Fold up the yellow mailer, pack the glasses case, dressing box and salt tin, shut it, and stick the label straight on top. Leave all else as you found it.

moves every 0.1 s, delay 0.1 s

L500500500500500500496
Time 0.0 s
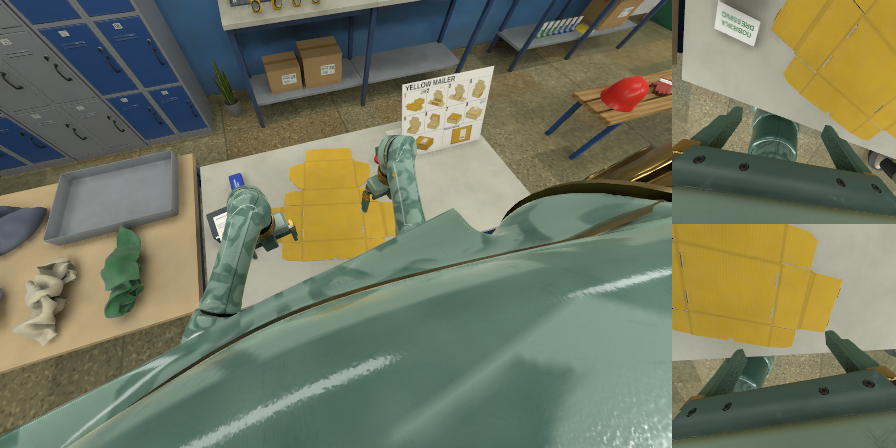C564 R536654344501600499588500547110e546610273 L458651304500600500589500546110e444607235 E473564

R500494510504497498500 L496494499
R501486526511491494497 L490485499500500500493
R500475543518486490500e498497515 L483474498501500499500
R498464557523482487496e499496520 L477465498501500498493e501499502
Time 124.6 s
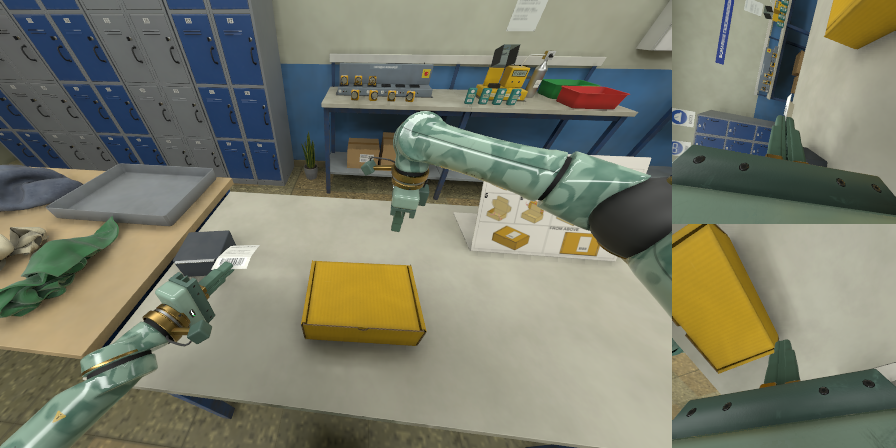C542 R536594347500600500522500597000e586540295 L444602325538513592501599486000e391597210 E505543

L557499502500502500500e542531516
L557499501500503500500e544528516
L557500501e545524515
L557500502499503500500e547520514
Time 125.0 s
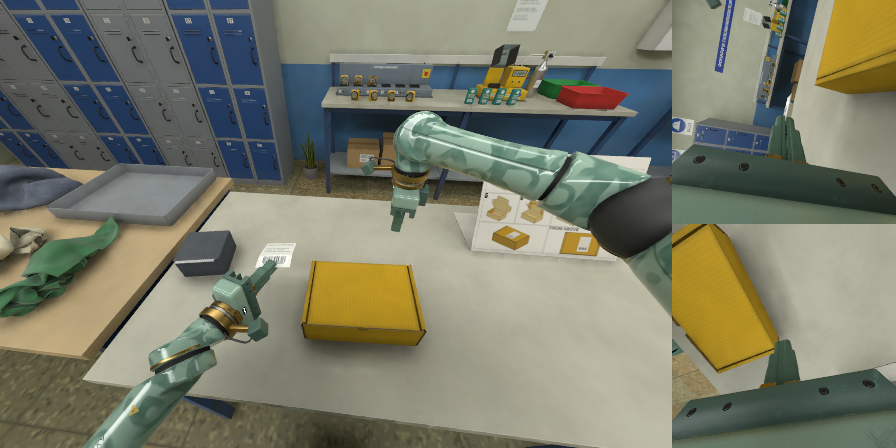C542 R536594347500600500522500597000e586540295 L468601326540512591500599487000e408610217 E505543

L557499502499503500500
L557499501500503500500
L556500501500503500500
L556500501
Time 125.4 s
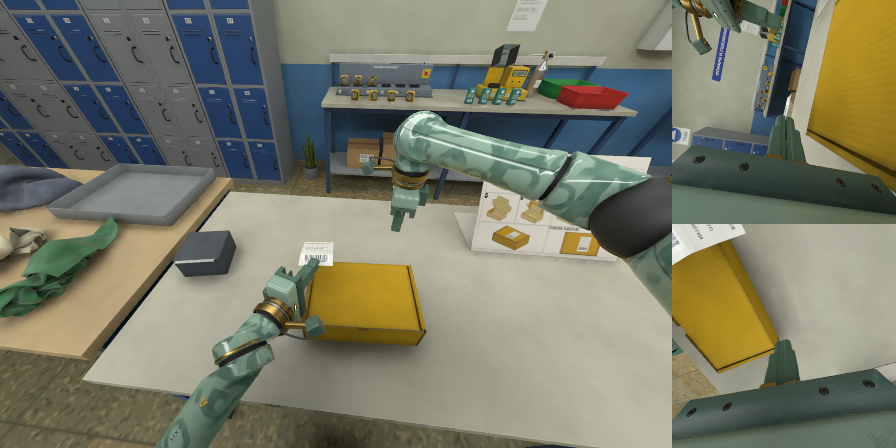C542 R536594347500600500522500597000e586540295 L492601327543512589500599486000e429617222 E505543

L556500501500502500500
L550499501500502500500e534500514
L539500501499502500500e517500519
L524500501e507500515
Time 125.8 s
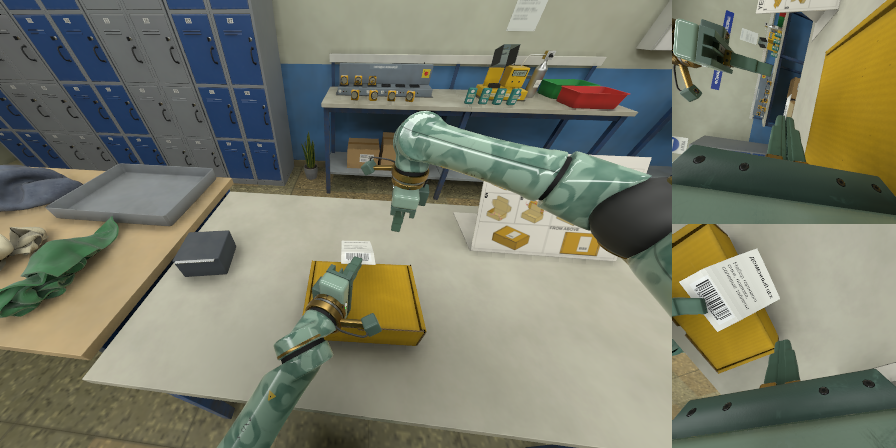C542 R536594347500600500522500597000e586540295 L515601328546512588499599487000e448618226 E505543

L510500500500501500500
hold
hold
hold
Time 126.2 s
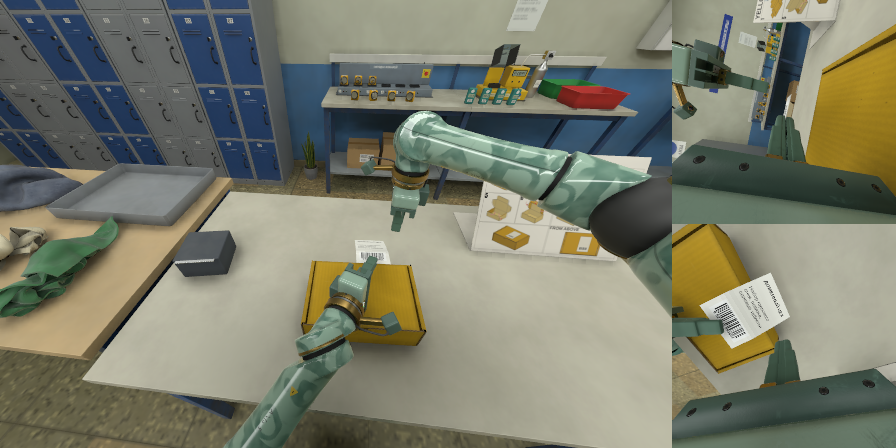C542 R536594347500600500522500597000e586540295 L522601328547513587499599486000e450618230 E505543

hold
L500499499
Le493501507
Le487501513
hold
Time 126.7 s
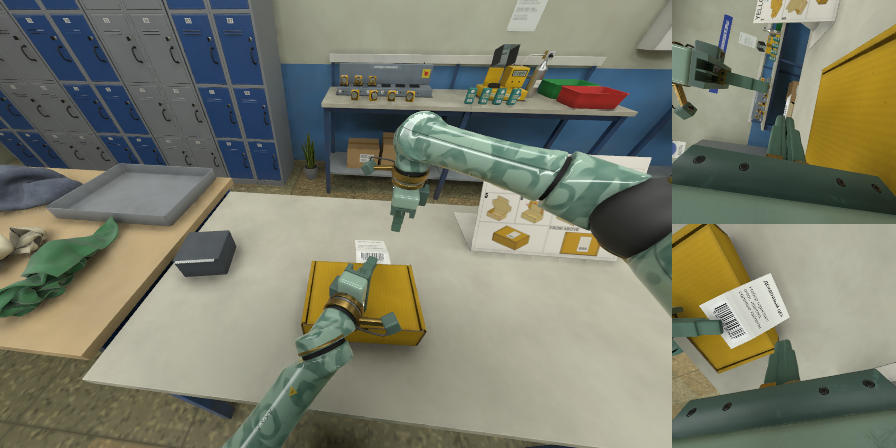C542 R536594347500600500522500597000e586540295 L522601328547513587499599486000e448618231 E505543

Le494500506
hold
hold
hold
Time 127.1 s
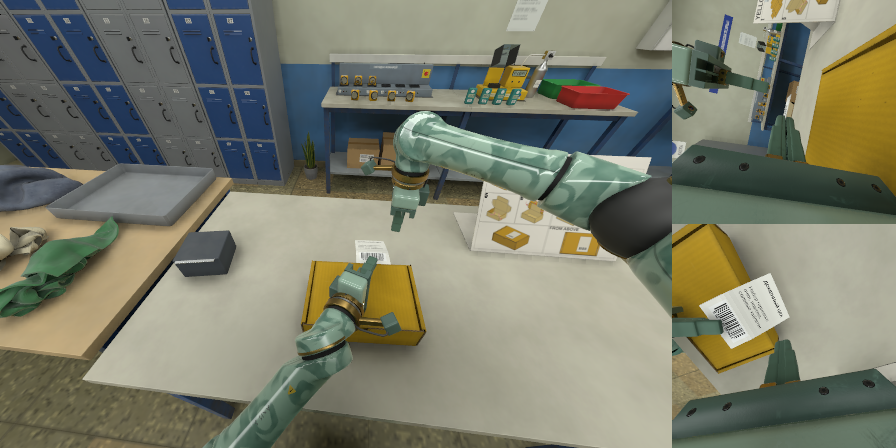C542 R536594347500600500522500597000e586540295 L522601328547513587499599486000e445618234 E505543

B494500500
B480501500
B464501500
B455502500
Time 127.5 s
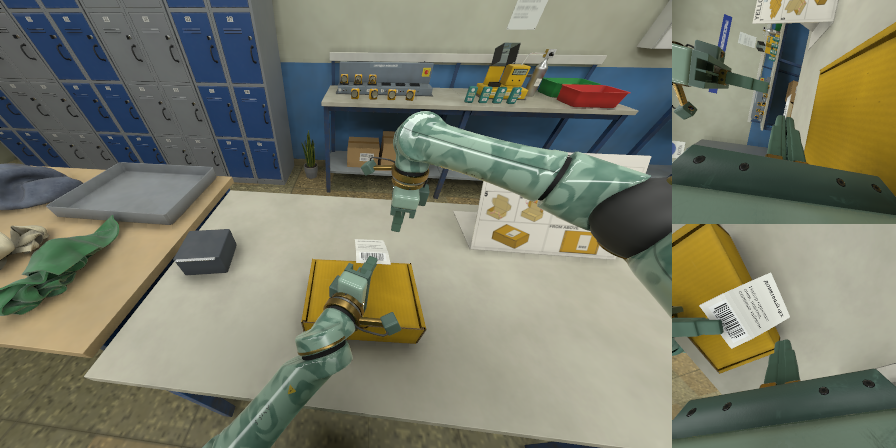C543 R536594347500600500522500597000e586540293 L522601328547513587499599486000e445618233 E505543

B457502500
B469501500
B486500500
hold
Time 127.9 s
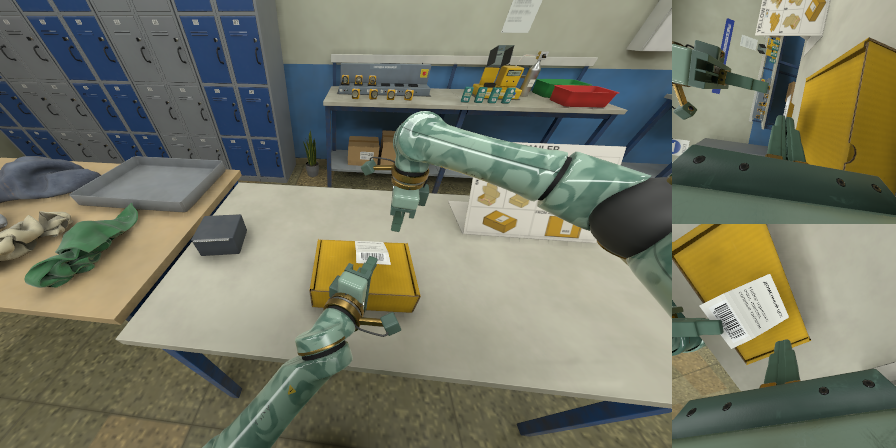C542 R536593347500600501522499597000e587540296 L522601328547512587499599486000e446618236 E505543

hold
hold
hold
hold
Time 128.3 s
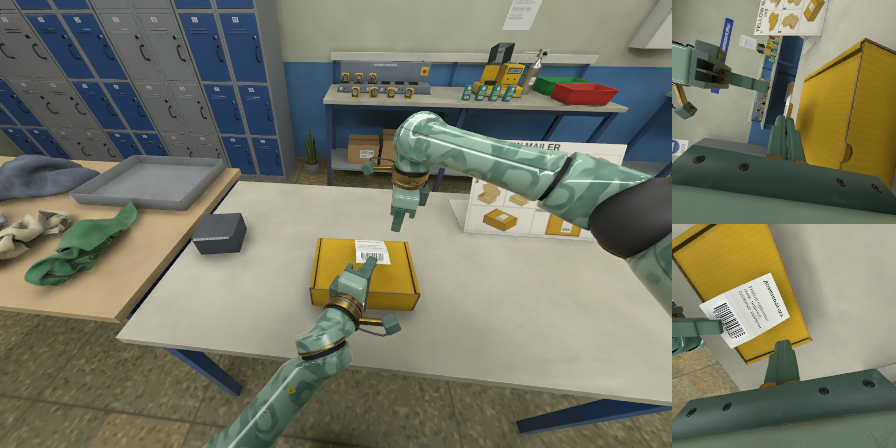C542 R536594347500600500522500597000e586540295 L522601328547513587499599486000e445618234 E505543

hold
R490508500 L502505499498500500500
R480518500 L503510497496501500500
R471530501 L502517496494501500500
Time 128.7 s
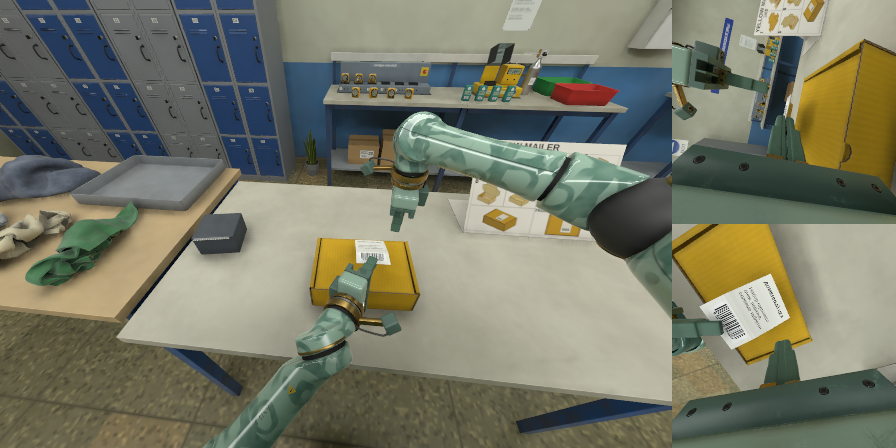C542 R534595347500600500522500597000e585541295 L522602328547514587499599485000e446618234 E505543

R469538502 L501522497492500500500
R478538500 L501520498492500501500
R491533499 L500515498494500501500
R499522500 L500508498497500500500
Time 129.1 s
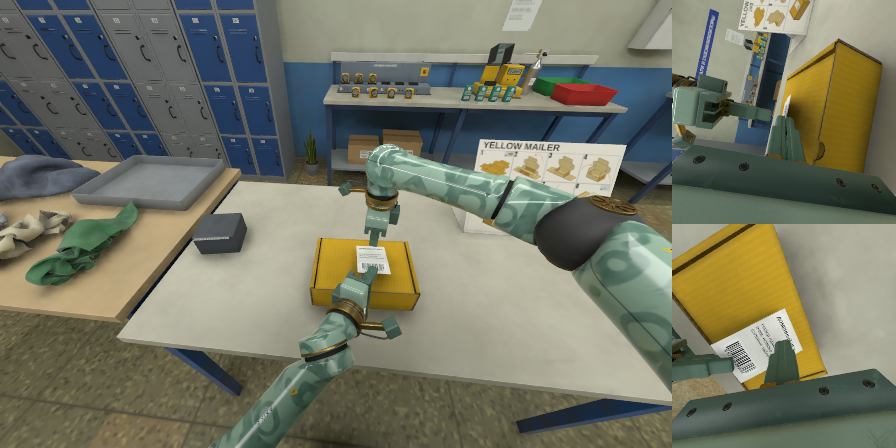C542 R523609347500600500522500597000e575549297 L523610327547523585499597475000e446618233 E505543

R500514500
R500506500
hold
hold
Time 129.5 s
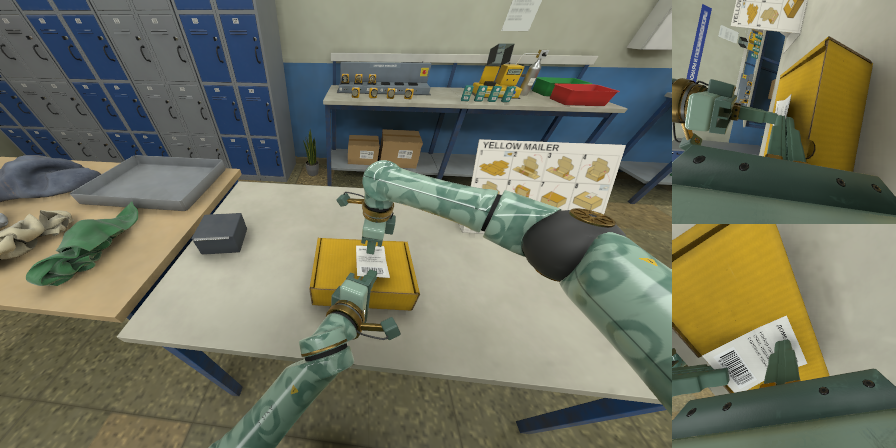C542 R523615348500600500522500597000e574553297 L523612327547525585499596473000e446618233 E505543

L500496500500500500514
L499494498500500500516
L499494489
R500502499 L495495479500500500503
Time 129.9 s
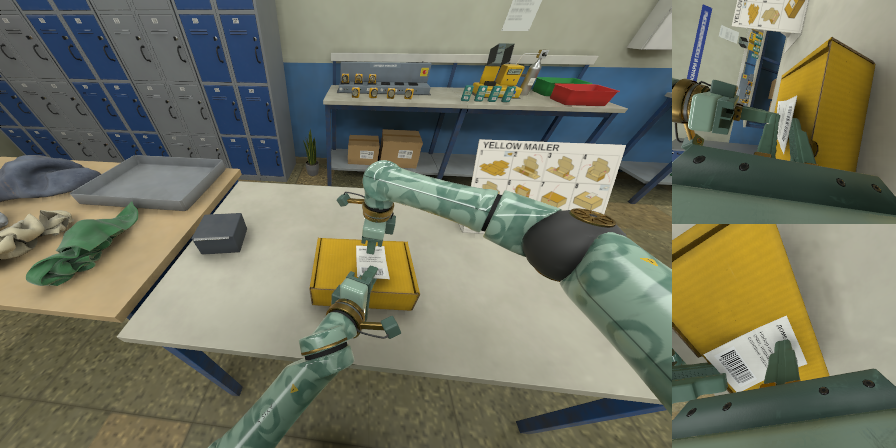C542 R523615348500600500522500597000e574553297 L523611327547525585499596473016e446618234 E505543

R500496497 L477493481
R499489492 L459491488500500500504
R498489481 L448490497
R498495472 L446490504501500500505
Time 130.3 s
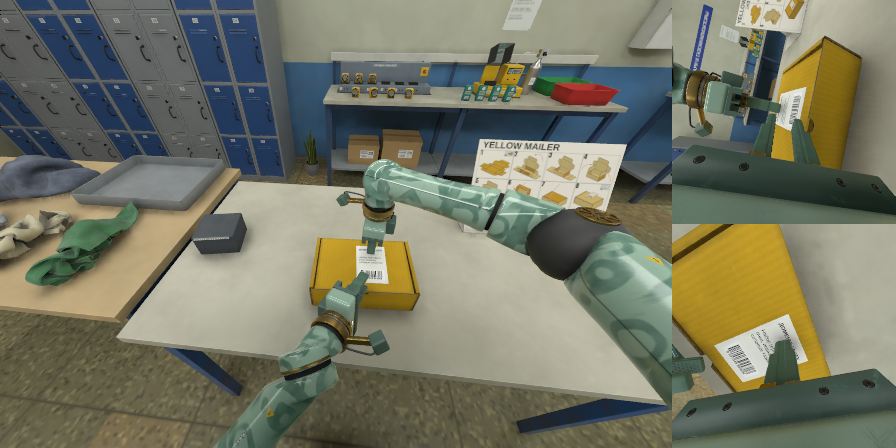C542 R523614346500600500522500597000e576552297 L514608319547525584499596472023e438618227 E505543

R500505478 L447491508
R500510490 L449491509
R500510497 L456492509500500500500
R500507499 L468493506
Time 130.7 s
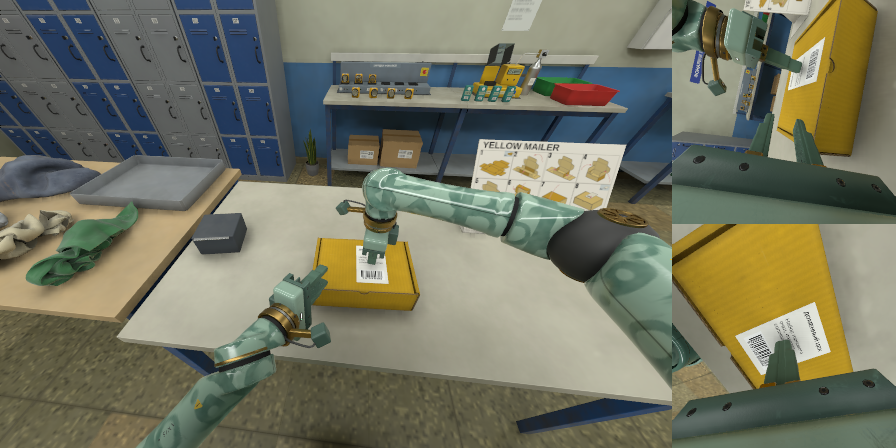C542 R522615338500600501522499597000e581552296 L491604322547525584498596473028e416614228 E505543

L482495503
L494499501500500501503
hold
hold
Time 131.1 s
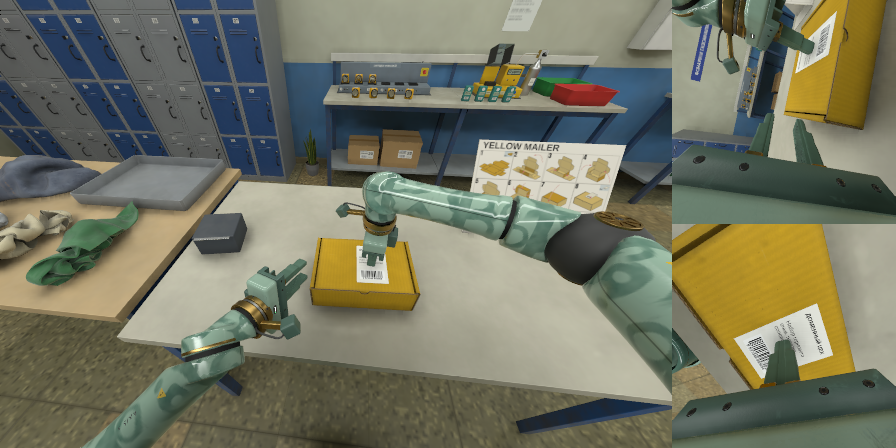C542 R522616338500600501522499597000e581553296 L482603324548525584498596472031e406611230 E505543

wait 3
R500502499
R500495496
R500489492
R500489481
